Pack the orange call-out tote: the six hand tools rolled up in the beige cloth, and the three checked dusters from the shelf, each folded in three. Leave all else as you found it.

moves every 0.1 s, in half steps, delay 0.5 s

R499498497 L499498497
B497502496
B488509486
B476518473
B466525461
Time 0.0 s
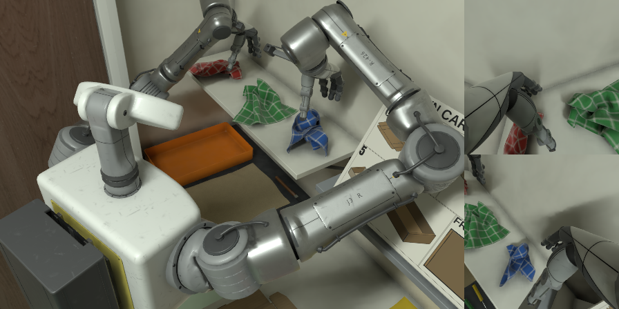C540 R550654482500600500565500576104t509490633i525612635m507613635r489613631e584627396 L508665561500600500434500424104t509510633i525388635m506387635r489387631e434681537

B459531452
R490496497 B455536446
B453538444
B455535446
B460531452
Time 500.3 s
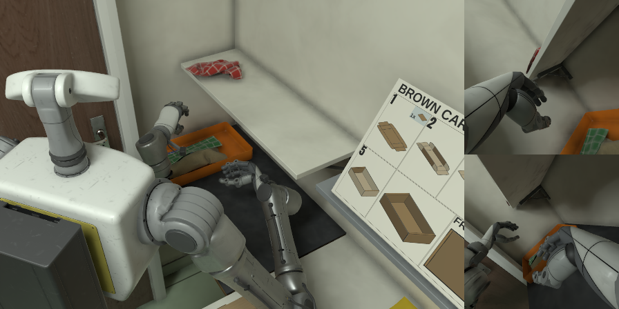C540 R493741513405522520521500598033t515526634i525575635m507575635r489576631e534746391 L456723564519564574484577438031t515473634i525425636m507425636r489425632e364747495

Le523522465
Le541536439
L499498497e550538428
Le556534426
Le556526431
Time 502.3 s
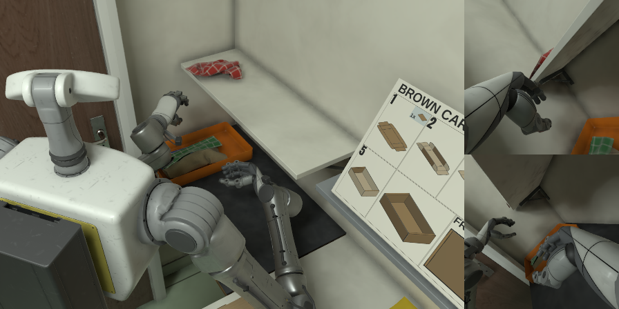C540 R493741513404521520520500598033t515526634i525575635m507575635r489576631e534746391 L456713566523567571479574436042t514478634i525420636m507419636r489420632e373750490

L497466512504502498500
L497470517509500496500
L499472521515500495500
L503474523519500492500
L504478524521500492500
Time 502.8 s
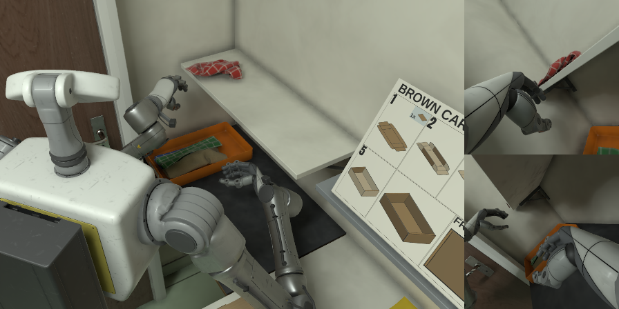C540 R493741513404521520520500598033t515526634i525575635m507575635r489576631e534746391 L455701568525569568476572435042t514478634i525420636m507419636r489419632e374743499

L503480525521500492500
L503482523521500492500e490498501
L504484521521500492500
L501486517519500492500
L499490513513500494500
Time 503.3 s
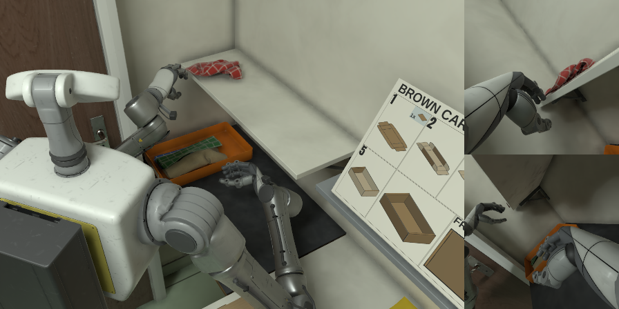C540 R493741513404521520520500598033t515526634i525575635m507575635r489576631e534746391 L456693575528558576479581446043t514478634i525420636m507419636r489419632e374742501

L499494506
hold
hold
hold
Le510508492
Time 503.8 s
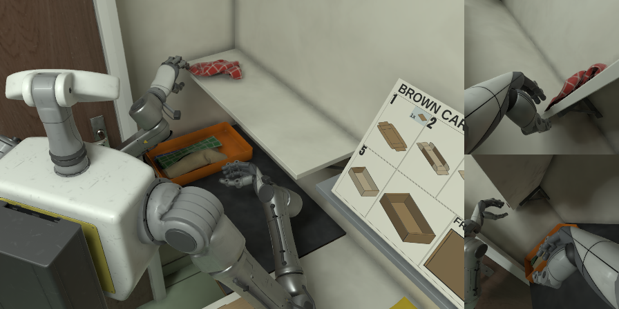C540 R493741513404521520520500598033t515526634i525575635m507575635r489576631e534746391 L458689581531543585485590459043t514478634i525420636m507419636r489419632e373742501

Le533520473
L498498499e550526455
Le556524450
L499498497502500501500e549518457
L497500498e529510475
hold
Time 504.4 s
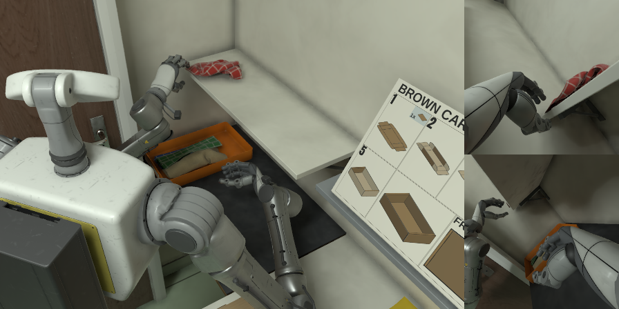C540 R493741513404521520520500598033t515526634i525575635m507575635r489576631e534746391 L458689581532543585485590460043t514478634i525420636m507419636r489419632e376744498

hold
hold
hold
L507500509e494492517
L515504521e487482534
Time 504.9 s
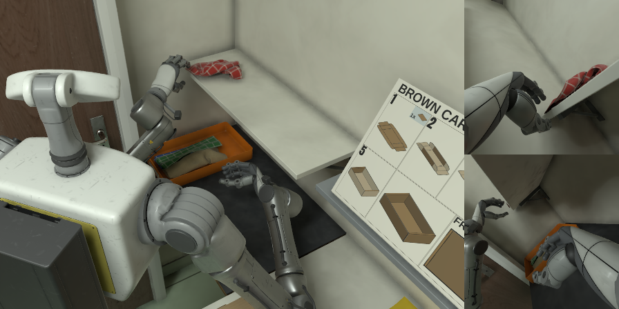C540 R493741513404521520520500598033t515526634i525575635m507575635r489576631e534746391 L458689581532542585485591461043t514478634i525420636m507419636r489419632e385748490

L516506528e484478539
L515506525e483478536
L511510516e485484528
L507512509e487490518
L502514504e487494511
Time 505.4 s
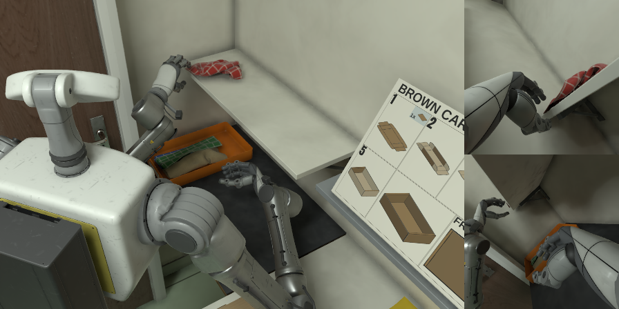C540 R493741513404521520520500598033t515526634i525575635m507575635r489576631e534746391 L460690583531542585485591461043t514478634i525420636m507419636r489419632e384746493

L501514503e486494508
L498512499e483496509
L497510498e485496510
Le491496507
R498498499
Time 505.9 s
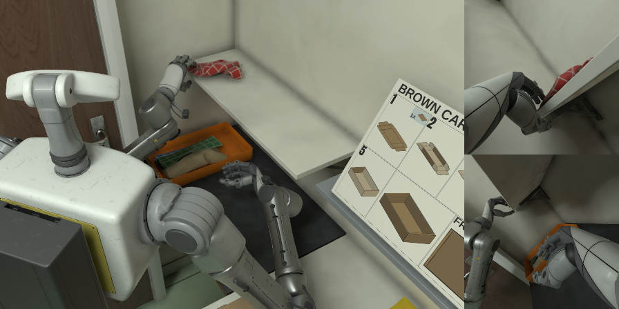C540 R493741513404521520520500598033t515526634i525575635m507575635r489576631e534746391 L463693588531542585485591461043t514478634i525420636m507419636r489419632e381743499

hold
Lm499502499
Li500502500
L494500499
L490500497m500503500
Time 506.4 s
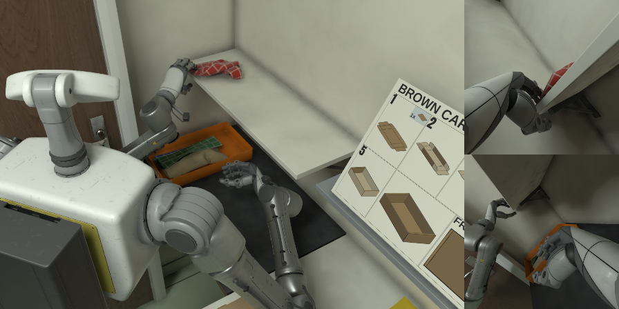C540 R493741513404521520520500598033t515526634i525575635m507575635r489576631e534746391 L463695588532542585485591461044t514478634i525419636m507418636r489419632e377742501

L489500496
L488500493i499503499m500503499
L486500492m500504499
L486500492i499503499
L487500495i500503500
L490500497
L492500498
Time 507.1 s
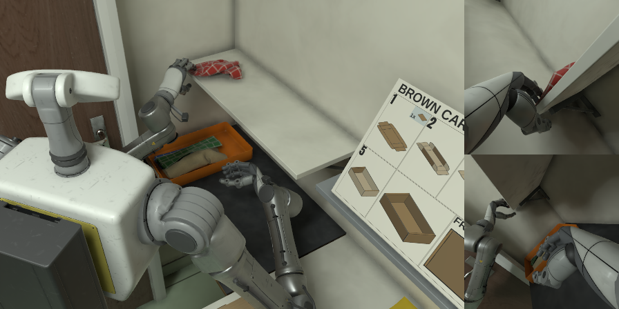C540 R493741513404521520520500598033t515526634i525575635m507575635r489576631e534746391 L462695587532542585485591461044t514479634i525418636m506418636r489419632e376742500

hold
L497500498i500504500
Li500505499m501500500
Lm500499500
L493500496m500498500
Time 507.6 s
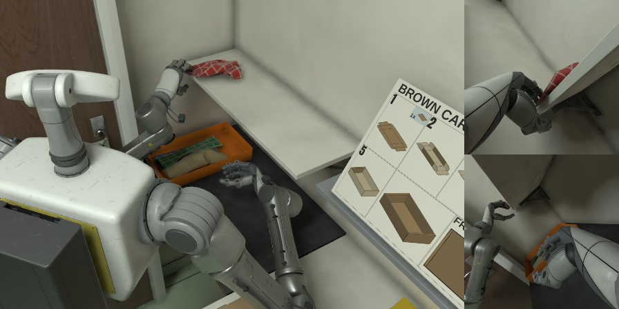C540 R493741513404521520520500598033t515526634i525575635m507575635r489576631e534746391 L460695586532542585485591461042t514479634i525419635m506421635r489419632e374743499

L491500495i499505499
L490500497
hold
Li499505500
hold
Lt500498500i500502500m500501500r500503500
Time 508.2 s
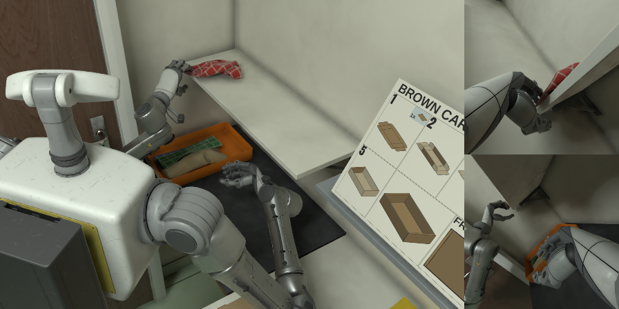C540 R493741513404521520520500598033t515526634i525575635m507575635r489576631e534746391 L459695585532542585485591461043t514479634i525419635m507420635r489419632e373744499

L497492501504498498500t501494500i501500500m500504500r500506500
L499482502507496497500
L500478500508496498500t501495500i500499500m500504500r500506500
L500480500508496498500t501495500m500504500r500506500
L500482500507498497500m500504500r500506500
L502484501507498497500t501496500m500504500r500506500
L501484503t501496500m500504500r500506500
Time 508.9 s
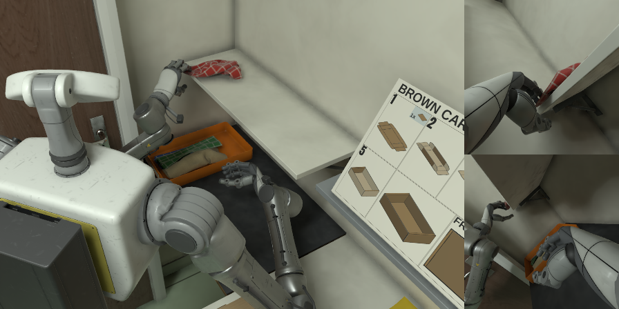C540 R493741513404521520520500598033t515526634i525575635m507575635r489576631e534746391 L459694586531540586486592462038t514475634i525420635m507422635r489424632e374744499

L500486504504498498500t501496500m500504500r500506500e503492511
L500488504505498499500t501496500m500504500r500506499
L501490503t501496500m500504500r500506499
L501490503503498499500t501496500m500504500r500506500
L499492502t501496500m500504500
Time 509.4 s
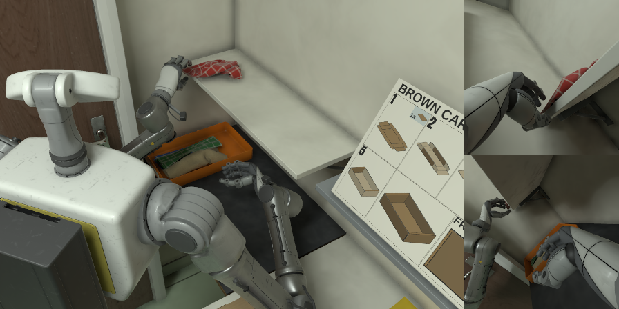C540 R493741513404521520520500598033t515526634i525575635m507575635r489576631e534746391 L460690586530534589489594468029t515469634i525419635m506428635r489433632e377743499

L499496502501500498500t501496500m500504500r500505500
Lt501495500m500504500r500506500
Lt501493499m500505500
Lt501493499m500505500
Lt501492499m500505500
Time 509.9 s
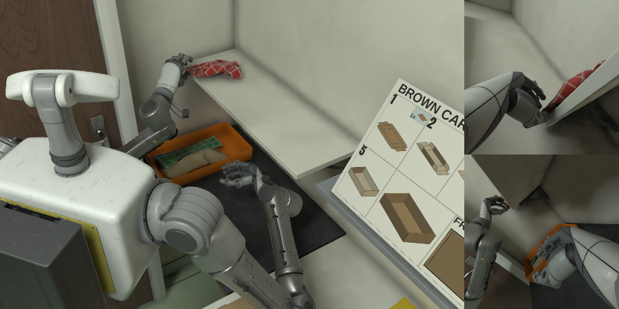C540 R493741513404521520520500598033t515526634i525575635m507575635r489576631e534746391 L461687588528531591490595470020t516463635i525419635m506435635r489442631e378742501

Lt501492499m500505500
Lt502491499m500505500
Lt502490499m500505500
Li500501500m500501500r500493500
Lt502486496i500505500m500502499r500490500
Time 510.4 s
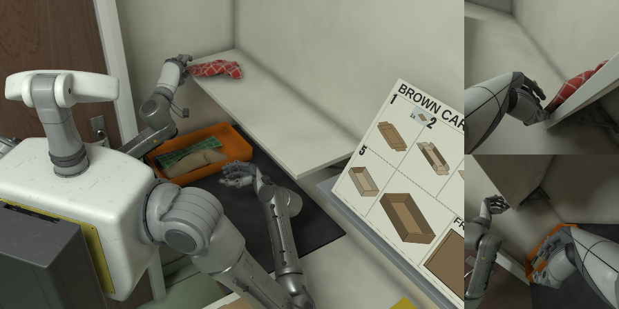C540 R493741513404521520520500598033t515526634i525575635m507575635r489576631e534746391 L460687588529531591491595470015t516462635i525419635m506442635r489449632e378742501

Lt503480494i499509499m500504498r500492500
Lt503477492i499510498m500505497r500497500
Lt503478492
Lt503479493m499506498r500501500
Lt502485495m499507498
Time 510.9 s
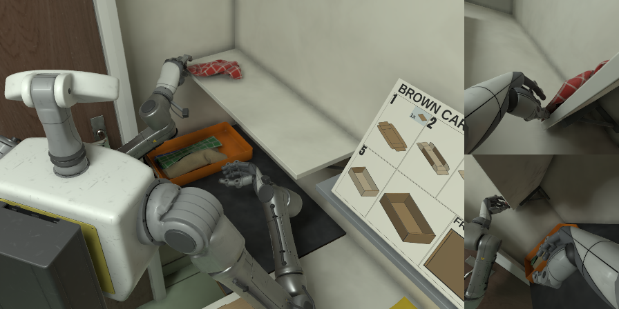C540 R493741513404521520520500598033t515526634i525575635m507575635r489576631e534746391 L460687588529531591491595470011t517460637i525419635m507447636r489447632e378742501

Lt501490497i500498501m499507498
Lt500495498i501496501m499507497
Lt500494498r500501500
Lt500494498
Lt500494498
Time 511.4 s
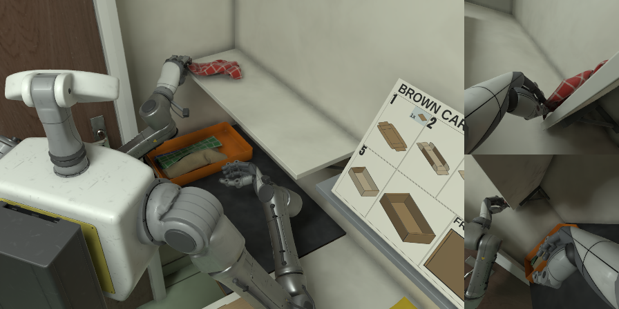C540 R493741513404521520520500598033t515526634i525575635m507575635r489576631e534746391 L461687588529531591491595470000t518450634i524430634m507444637r489440632e378742501

Lt500494498
Lt500494498
Lt500494498
Lt500494498
Lt500494498
Li501503500
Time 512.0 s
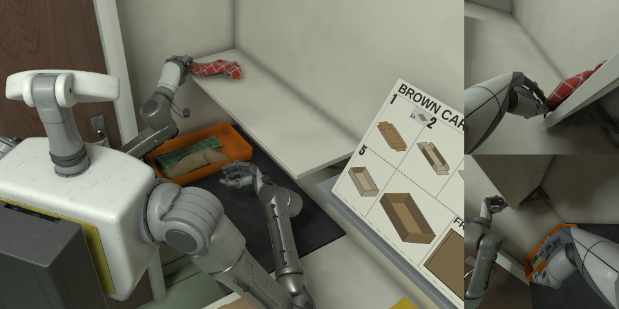C540 R493741513404521520520500598033t515526634i525575635m507575635r489576631e534746391 L461687588529531591491595471000t518450634i525426635m506444637r489441631e378742501

hold
Li501503500
Li501503500
Li501503500
Li500503500
Li499503500
Li499503500
Li499503500
Li500504500
Li500504499
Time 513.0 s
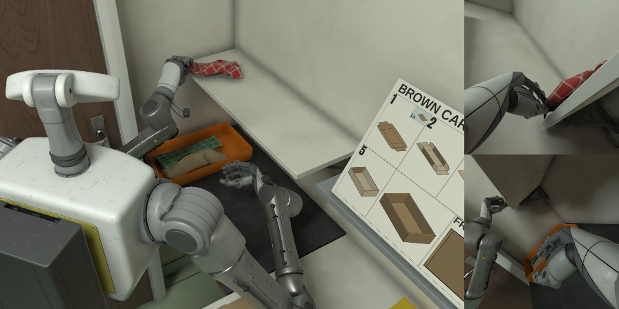C540 R493741513404521520520500598033t515526634i525575635m507575635r489576631e534746391 L461687588529531591491595471000t518450634i527431635m506444637r489441631e378742501

Li499505499
Li499505498
hold
Li499505499
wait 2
Li499506498
L498498496
L497498489500498500500i499506498e495498504
L499496483503496499500e491496507
L498496480e492496505
L498498476501496498500e496498502
L498496473501496498500
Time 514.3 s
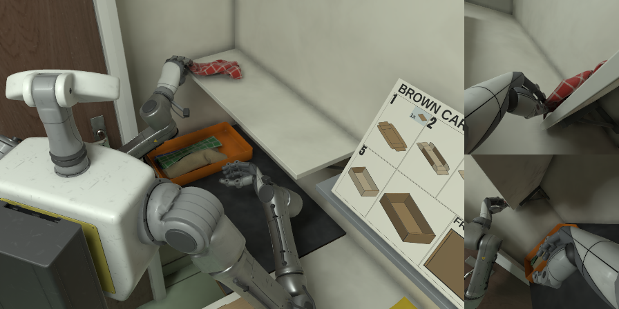C540 R493741513404521520520500598033t515526634i525575635m507575635r489576631e534746391 L461687588529531591491595471000t518451635i526437635m506445637r489441631e378742501

L499494471503496499500
L500496469502496501500
L501496468502496501500
L500496469503496499500e496498502
L498496468503496499500e487492513
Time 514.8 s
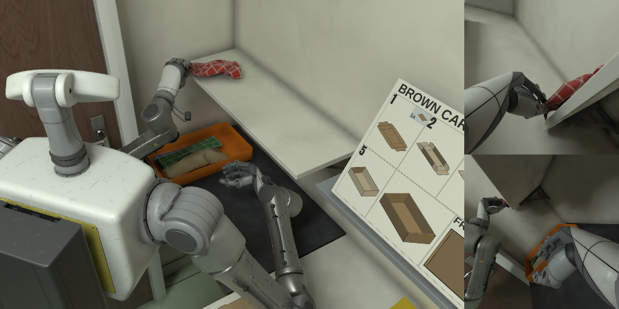C540 R493741513404521520520500598033t515526634i525575635m507575635r489576631e534746391 L461686582526529592493596472000t518451635i526437635m506445637r489441631e376742501

L498494468e494496506
L500494465502498501500e504504493
L502494462503498502500e509508489
L500494461503496502500e507506492
L501492459e497496505
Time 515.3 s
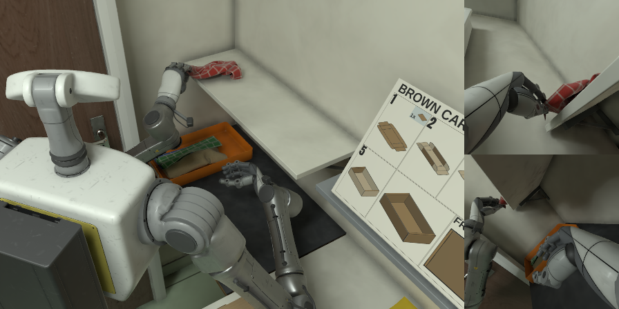C540 R493741513404521520520500598033t515526634i525575635m507575635r489576631e534746391 L461686575523527593493596474000t518451635i526437635m506445637r489441631e377743499

L501492459503498502500e493490512
L500494458e498498503
L500492458503498502500e506506494
L502490457e511508490
L502492457502500501500e509504493
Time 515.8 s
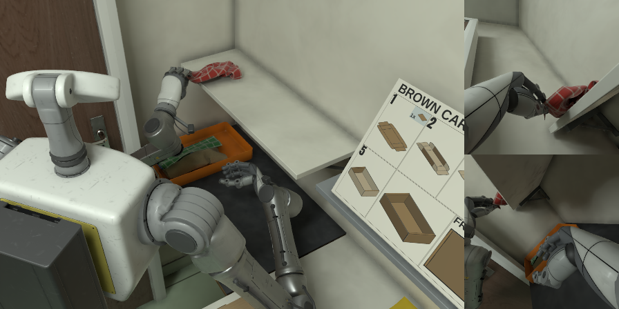C540 R493741513404521520520500598033t515526634i525575635m507575635r489576631e534746391 L462684565520525595493597475000t518451635i526437635m506445637r489442631e377744498

L500492461502500501500e500494507
L499492462e498488515
L498492464502500501500e503494507
L499492462501500503500e509502496
L502492462501500503500
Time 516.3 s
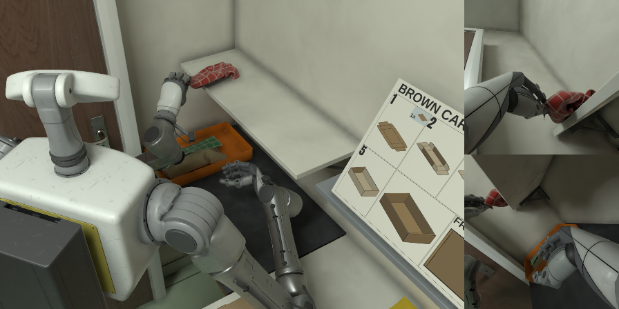C540 R493741513404521520520500598033t515526634i525575635m507575635r489576631e534746391 L463683553519523595492597478000t518451635i526437635m506445637r489442631e378744498

L502490462
L503492460501502503500
L501492459
L500490461
L501490463502502501500
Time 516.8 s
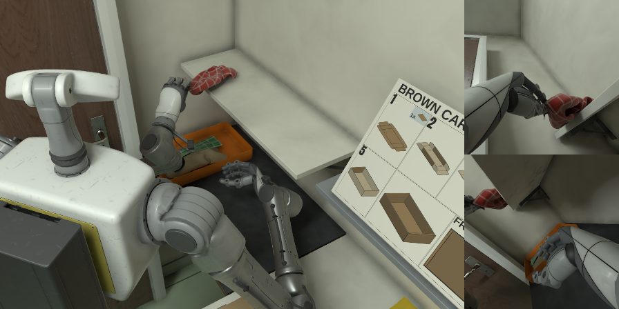C540 R493741513404521520520500598033t515526634i525575635m507575635r489576631e534746391 L463681544519522596490597479000t518451635i526437635m506445637r489442631e379743499

L500490465501502503500e512500496
L498492468e511500497
L497494470499502502500
L495494474
L492494479501502503500
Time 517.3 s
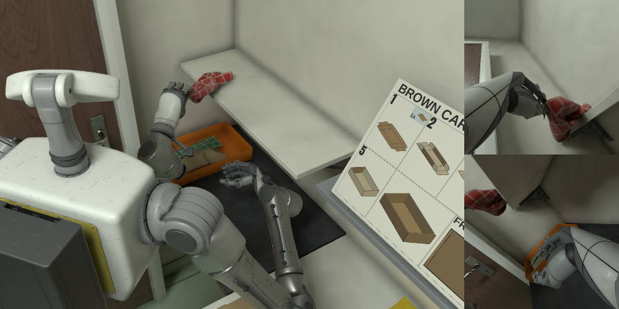C540 R493741513404521520520500598033t515526634i525575635m507575635r489576631e534746391 L464679534519522596488597480000t518451635i526437635m506445637r489442631e383745495

L489496484
L486498489501500503500
L485498491501498503500
L485500491498498503500
L484500492497496505500
